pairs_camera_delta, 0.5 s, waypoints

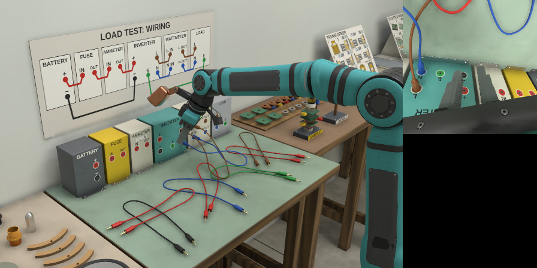R -64 14 1467, -40 77 50, -30 40 -87, 24. Camera 742, 0 -91 -42

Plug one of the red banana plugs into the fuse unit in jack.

position x=-105 y=+112 z=-175 rotation rx=-0.2 ry=-34.8 rz=-15.6
